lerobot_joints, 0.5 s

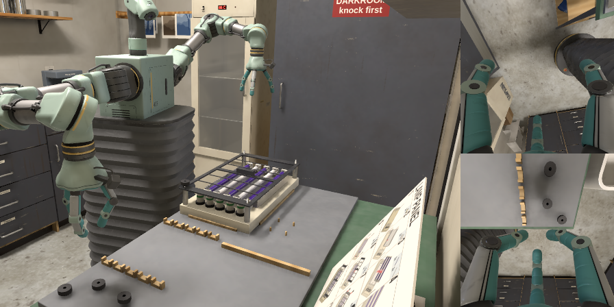R joints 101 107 -95 97 -131 117 -94, 231 -652 986, 0 1 -100, -71 -70 -1, 36, tips 0 -26 147, 22 13 147, -22 13 147. L joints -20 127 25 111 -86 93 -86, 393 376 1142, 0 0 -100, 0 -100 0, 142, tips 0 82 147, 71 -41 147, -71 -41 147. Torso joints 392. Base. Camera 675 -1228 1359, -23 93 -30, 97 24 2
{"right_j1.pos": 100.8, "right_j2.pos": 107.3, "right_j3.pos": -95.3, "right_j4.pos": 96.8, "right_j5.pos": -131.4, "right_j6.pos": 117.4, "right_j7.pos": -94.3, "right_grip.pos": 25, "right_thumb_x.pos": 0.0, "right_thumb_y.pos": -25.9, "right_thumb_z.pos": 146.8, "right_index_x.pos": 22.5, "right_index_y.pos": 12.8, "right_index_z.pos": 146.8, "right_middle_x.pos": -22.5, "right_middle_y.pos": 12.9, "right_middle_z.pos": 146.8, "left_j1.pos": -20.4, "left_j2.pos": 126.5, "left_j3.pos": 24.6, "left_j4.pos": 111.4, "left_j5.pos": -85.8, "left_j6.pos": 93.3, "left_j7.pos": -85.6, "left_grip.pos": 100, "left_thumb_x.pos": 0.0, "left_thumb_y.pos": 82.0, "left_thumb_z.pos": 146.6, "left_index_x.pos": 71.1, "left_index_y.pos": -41.0, "left_index_z.pos": 146.5, "left_middle_x.pos": -71.1, "left_middle_y.pos": -41.0, "left_middle_z.pos": 146.5, "t1.pos": 392.3, "forward.pos": 0.0, "left.pos": 0.0, "turn_left.pos": 0.0}

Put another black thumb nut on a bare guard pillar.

{"right_j1.pos": 102.1, "right_j2.pos": 104.7, "right_j3.pos": -109.0, "right_j4.pos": 78.5, "right_j5.pos": -121.7, "right_j6.pos": 98.7, "right_j7.pos": -100.5, "right_grip.pos": 25, "right_thumb_x.pos": 0.0, "right_thumb_y.pos": -25.8, "right_thumb_z.pos": 146.8, "right_index_x.pos": 23.0, "right_index_y.pos": 12.6, "right_index_z.pos": 146.8, "right_middle_x.pos": -22.4, "right_middle_y.pos": 12.6, "right_middle_z.pos": 146.7, "left_j1.pos": -20.4, "left_j2.pos": 126.5, "left_j3.pos": 24.5, "left_j4.pos": 111.4, "left_j5.pos": -85.9, "left_j6.pos": 93.2, "left_j7.pos": -85.5, "left_grip.pos": 100, "left_thumb_x.pos": 0.0, "left_thumb_y.pos": 82.0, "left_thumb_z.pos": 146.6, "left_index_x.pos": 71.1, "left_index_y.pos": -41.1, "left_index_z.pos": 146.5, "left_middle_x.pos": -71.1, "left_middle_y.pos": -41.0, "left_middle_z.pos": 146.5, "t1.pos": 393.0, "forward.pos": 0.0, "left.pos": 0.2, "turn_left.pos": 0.0}
